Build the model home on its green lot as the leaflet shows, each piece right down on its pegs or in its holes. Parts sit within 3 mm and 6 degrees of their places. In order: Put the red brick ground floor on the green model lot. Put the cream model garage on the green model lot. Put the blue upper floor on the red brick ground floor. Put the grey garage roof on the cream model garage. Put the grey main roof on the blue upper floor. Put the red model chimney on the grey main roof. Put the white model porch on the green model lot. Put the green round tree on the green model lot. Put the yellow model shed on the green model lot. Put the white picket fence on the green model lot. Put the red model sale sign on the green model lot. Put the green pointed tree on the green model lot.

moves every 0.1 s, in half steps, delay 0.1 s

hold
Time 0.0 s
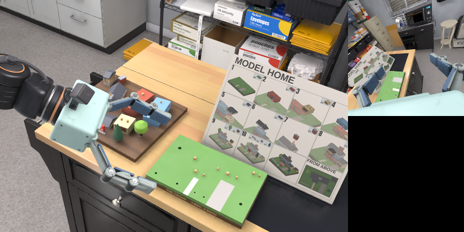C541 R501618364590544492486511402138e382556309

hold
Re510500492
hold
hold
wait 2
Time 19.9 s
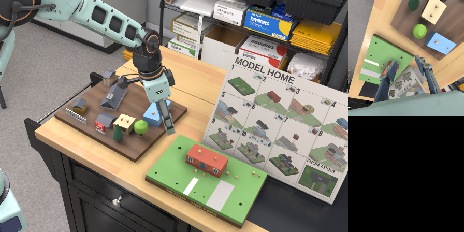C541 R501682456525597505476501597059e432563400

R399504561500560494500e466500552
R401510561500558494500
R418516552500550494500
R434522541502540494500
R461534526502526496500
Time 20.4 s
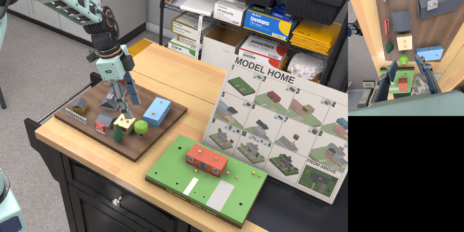C541 R475684471530595490528501596059e423563415

R486542511500512498500
R496542502500504500500
R498530500
R500514500
hold
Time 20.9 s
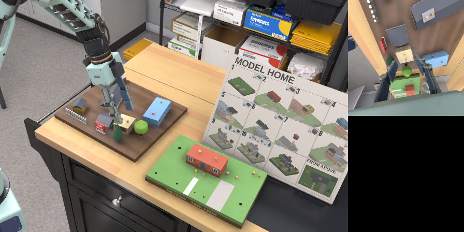C541 R470693475531594486540501592059e424567423

hold
hold
R498516500
R498530498
R500526500
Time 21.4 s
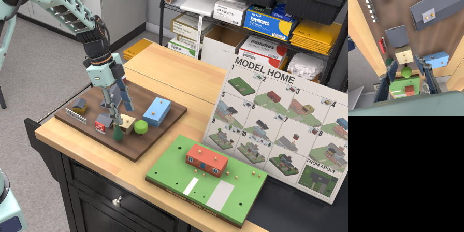C541 R470695475530594486540500592059e424568424

R500512500
R500508498
R500508500
R500508500
R500506500
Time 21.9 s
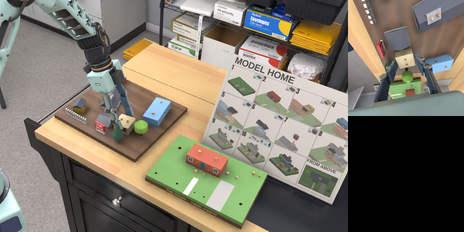C541 R470699475530594486540500592059e425569427

R500504500
hold
hold
R500500500500500500484
hold
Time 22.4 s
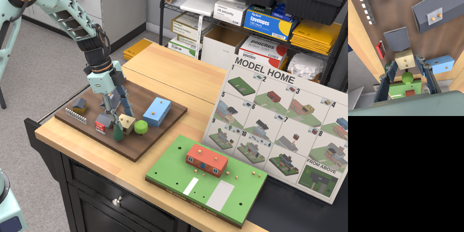C541 R470700475530594486540500592059e426570427

hold
hold
hold
hold
R500476500
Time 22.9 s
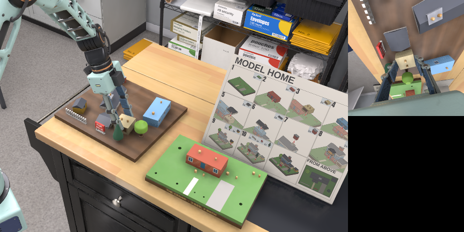C541 R470700475530594486540500592053e426570427

R500448500
R508418494
R521406485500502500500
R554424465500504500500
R590454446500506500500
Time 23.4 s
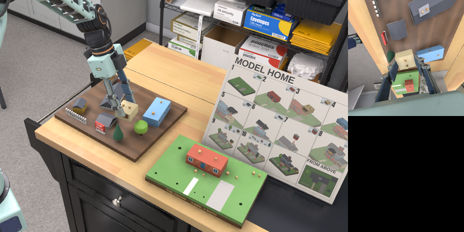C541 R473682473531594487540499592053e422564419

R609480435
R611490435500504500500
R609496433500506498500e543510480
R611498433e547514480
R613500433500504498500
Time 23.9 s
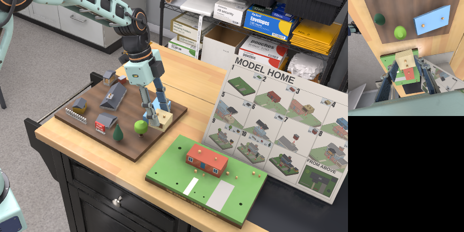C541 R502678455529594485545500589053e429564411

R609498435500504498500
R607498435500504498500
R607500435500504498500
R609504433500504498500
R607508435500506498500
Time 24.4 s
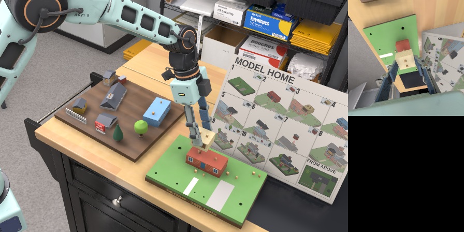C541 R532678437529594484548500588053e443570407

R601518437e565546479
R588532448500504498500
R553550470
R518560491
R502552500
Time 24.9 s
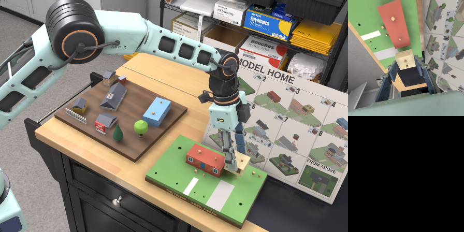C541 R553687424528595483552500586053e459582403

R498536502
R498520502
hold
hold
hold
R498500502
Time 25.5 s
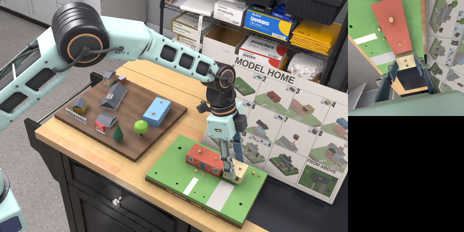C541 R553694424529594483551500586053e461585404

R494502504
R492504506498498500500
R492504506
R496504504
R500504500
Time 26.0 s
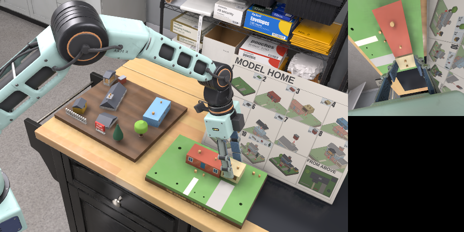C541 R551695425529594482550501586053e461585405

R500504500
R500506500
R500508500
R500510500
R500510500
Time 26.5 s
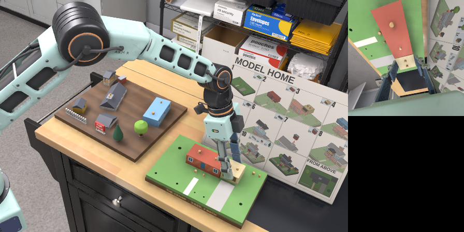C541 R551697425529594482551501586053e461586406

R500508500
hold
hold
hold
R500502500500500500515
hold
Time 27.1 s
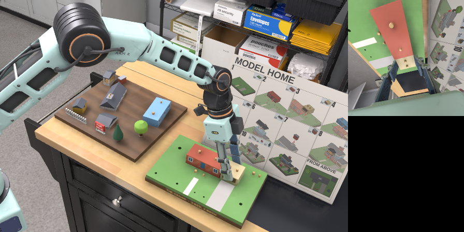C541 R551698425529594483551501586053e461586406

hold
hold
R500500500
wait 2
R500478500
R496456504500496500506
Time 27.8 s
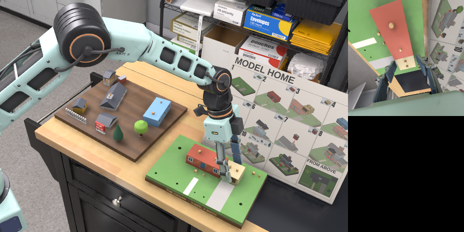C541 R551698425529594483551501586068e461586406

R483448519500482504500
R466454538500464508500
R449466560500450510500
R433480575501444512500
R428490583500442510500e481480485
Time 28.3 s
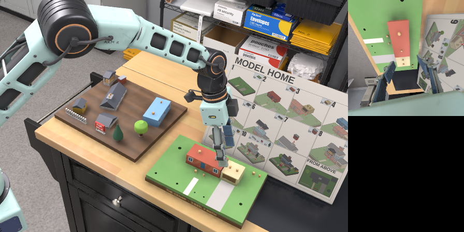C541 R545687433528595490529502596074e455579403

R430494583502440508500
R430498581504440508500
R428500583504440506500
R428502585504440502500
R428502583504440500500
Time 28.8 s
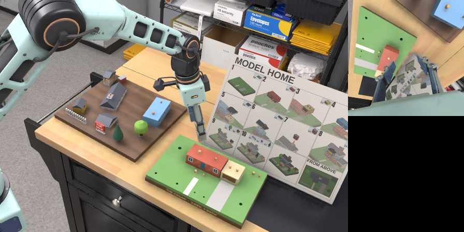C541 R525685456522597506473500596074e451574400

R430504581506440500500
R430506583508440498500
R432512579508442494500e510506496
R433518577508444494500
R447526562508452494500
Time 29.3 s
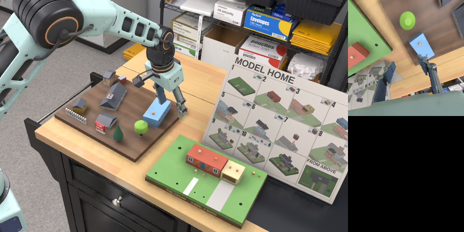C541 R506686478517596522426498567074e450574400

R460532548506462494500
R475532529506472494500
R489526513504482496500
R496514502
hold
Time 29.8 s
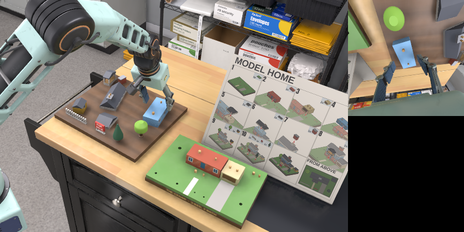C541 R497694489514594532408500539074e454577402

hold
hold
hold
R500500500500498500500
R502510500
R502526500502500502500
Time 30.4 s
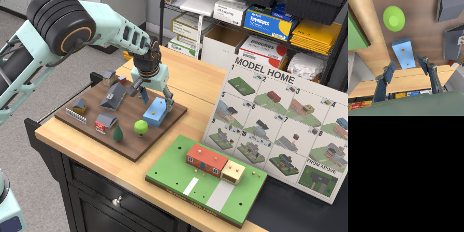C541 R496694489514594533408500538074e455578401

R500534502
R500530500
R500520500
R500514500
R500508498
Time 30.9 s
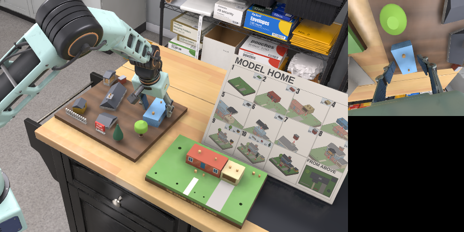C541 R496701490513593533408499538074e457581403

hold
R500500500
R500500500500500500469
hold
R500500500
